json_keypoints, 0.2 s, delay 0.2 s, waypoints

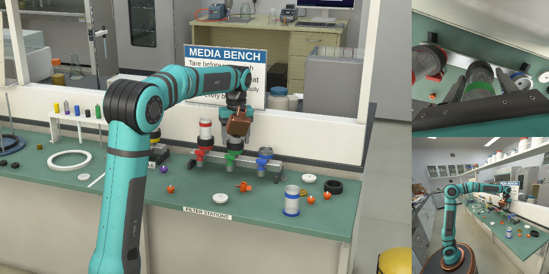R 751 -128 120, 0 0 -100, 49 -87 0, 68. Camera -781 -561 796, 87 31 -38, 33 -94 -1
{"arm": {"points": [751.4, -127.5, 240.4, 730.0, -89.2, 120.4, 772.8, -165.9, 120.4]}}

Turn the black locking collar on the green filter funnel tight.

{"arm": {"points": [751.8, -126.9, 240.7, 707.1, -124.7, 120.8, 795.8, -128.8, 120.6]}}
